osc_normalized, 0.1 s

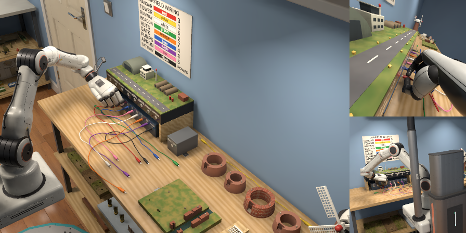R 642 244 36, 35 -20 -91, -1 -98 21, 0, tips 24 53 155, 27 78 157, 9 64 90, -14 61 80, -31 59 73. Base. Camera -134 -1266 1181, 48 65 -59, 80 -60 0

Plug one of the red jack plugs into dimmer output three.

[0.018, -0.001, 0.001, 0.000, 0.000, 0.000, 1.00, -0.003, 0.006, -0.006, 0.000, 0.000, 0.000, 0.000, 0.000, 0.000, 0.000, 0.000, 0.000, 0.000, 0.000, 0.000, 0.000, 0.000, 0.000]
